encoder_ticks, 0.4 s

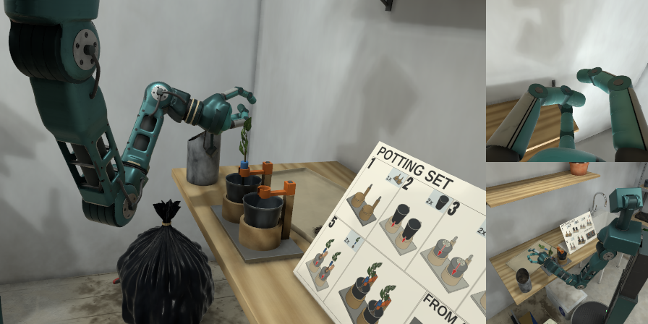R joints -27 17 123 -61 -90 -33, 599 73 1115, 100 -6 -1, 6 89 45, 29, tips 0 18 127, 22 12 152, -22 13 153. Torso joints 651. Base. Camera -228 -717 1367, 68 66 -32, 71 -70 7
1741,2245,3450,1349,1026,1668,29,0,18,127,22,12,152,-22,13,153,651,0,0,2048

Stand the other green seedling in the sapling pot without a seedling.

1790,2308,3425,1508,972,1864,29,0,17,129,22,12,152,-22,13,153,651,0,0,2048
